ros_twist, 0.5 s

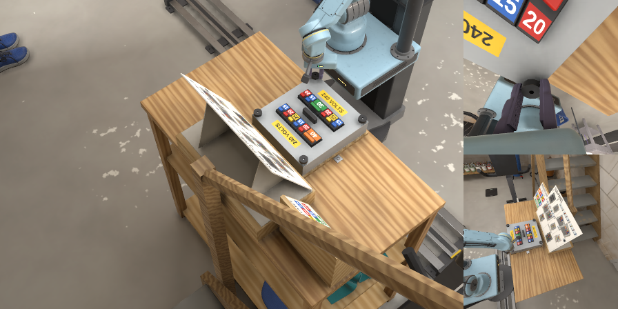R 365 155 87, 0 0 -100, 75 -67 0, 25. Base. Camera 1253 1090 1613, -27 -47 -84, -81 59 -6

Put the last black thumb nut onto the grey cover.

twist: {linear: {x: -0.004, y: -0.004, z: 0.005}, angular: {x: 0.00, y: 0.02, z: -0.49}}
gripper: {position: 0.000}
cmd_vel: {linear: {x: 0.000, y: 0.000}, angular: {z: 0.000}}
